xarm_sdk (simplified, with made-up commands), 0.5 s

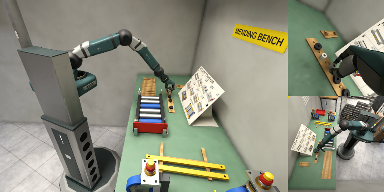R 545 -503 43, 3 -3 -100, 68 -74 4, 6, tips 15 33 124, 15 63 125, 6 44 71. Base. Camera -548 -728 654, 79 33 -52, 40 -92 2
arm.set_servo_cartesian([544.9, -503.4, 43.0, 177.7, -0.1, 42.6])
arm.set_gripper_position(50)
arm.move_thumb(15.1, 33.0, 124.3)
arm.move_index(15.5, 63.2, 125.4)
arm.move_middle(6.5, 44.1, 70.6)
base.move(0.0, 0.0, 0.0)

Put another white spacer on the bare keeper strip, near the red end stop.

arm.set_servo_cartesian([484.8, -518.6, 93.8, 178.3, -0.4, 37.2])
arm.set_gripper_position(0)
arm.move_thumb(16.0, 40.2, 122.5)
arm.move_index(16.5, 56.3, 123.5)
arm.move_middle(6.6, 44.2, 65.6)
